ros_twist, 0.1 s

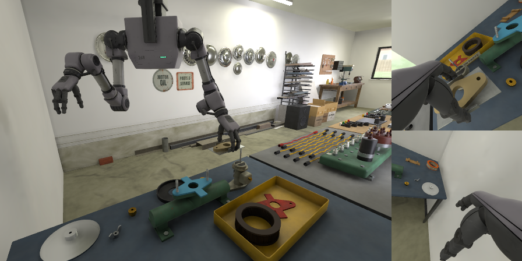R 410 -270 327, 0 0 -100, 100 0 0, 96, tips 15 -12 123, 26 106 124, 5 106 125, -11 40 66, -27 38 59. L 338 400 146, 0 0 -100, -76 -65 0, 80, tips 14 2 125, 25 -93 125, 5 -93 125, -12 -43 56, -28 -40 52. Base. Camera 1145 338 466, -95 -10 -30, -10 100 -1

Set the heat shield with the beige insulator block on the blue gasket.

right_twist: {linear: {x: 0.000, y: 0.000, z: 0.000}, angular: {x: 0.00, y: 0.00, z: 0.00}}
right_gripper: {position: 0.096}
right_thumb: {thumb_x: 0.000, thumb_y: 0.000, thumb_z: 0.000}
right_index: {index_x: 0.000, index_y: 0.000, index_z: 0.000}
right_middle: {middle_x: 0.000, middle_y: 0.000, middle_z: 0.000}
right_ring: {ring_x: 0.000, ring_y: 0.000, ring_z: 0.000}
right_little: {little_x: 0.000, little_y: 0.000, little_z: 0.000}
left_twist: {linear: {x: 0.135, y: -0.090, z: 0.092}, angular: {x: 0.00, y: 0.00, z: 0.00}}
left_gripper: {position: 0.065}
left_thumb: {thumb_x: 0.000, thumb_y: 0.000, thumb_z: 0.000}
left_index: {index_x: 0.000, index_y: 0.000, index_z: 0.000}
left_middle: {middle_x: 0.000, middle_y: 0.000, middle_z: 0.000}
left_ring: {ring_x: 0.000, ring_y: 0.000, ring_z: 0.000}
left_little: {little_x: 0.000, little_y: 0.000, little_z: 0.000}
cmd_vel: {linear: {x: 0.000, y: 0.000}, angular: {z: 0.00}}
